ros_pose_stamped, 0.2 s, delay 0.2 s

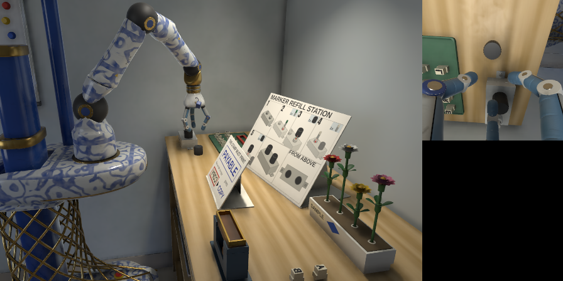R 438 207 110, 3 1 -100, -90 43 -2, 52, tips 0 -34 147, 29 17 147, -29 17 147. Base. Camera 267 -1120 488, 17 93 -31, 98 -18 0
pose: {position: {x: 0.4375, y: 0.2065, z: 0.1103}, orientation: {x: -0.532, y: 0.846, z: -0.005, w: 0.015}}
gripper: {position: 0.0516}
thumb: {thumb_x: 0.0000, thumb_y: -0.0337, thumb_z: 0.1466}
index: {index_x: 0.0294, index_y: 0.0172, index_z: 0.1467}
middle: {middle_x: -0.0292, middle_y: 0.0168, middle_z: 0.1468}
base: {forward: 0.0000, left: 0.0000, turn_left: 0.000}

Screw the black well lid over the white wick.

pose: {position: {x: 0.4433, y: 0.1688, z: 0.0731}, orientation: {x: -0.588, y: 0.809, z: -0.003, w: -0.001}}
gripper: {position: 0.0518}
thumb: {thumb_x: 0.0000, thumb_y: -0.0330, thumb_z: 0.1466}
index: {index_x: 0.0295, index_y: 0.0170, index_z: 0.1468}
middle: {middle_x: -0.0292, middle_y: 0.0168, middle_z: 0.1469}
base: {forward: 0.0000, left: 0.0002, turn_left: 0.000}
